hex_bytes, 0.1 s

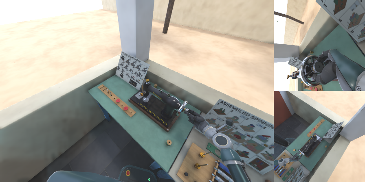R 331 568 317, -74 0 67, 53 61 58, 47, tips 15 16 125, 24 78 125, 6 77 125, -10 40 66, -21 39 59. Base. Head 13 49. Camera 798, 0 75 66, 100 0 0

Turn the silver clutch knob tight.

7FC7FF80380080667283F800800800800800800800800800800800800800800800800800800800800
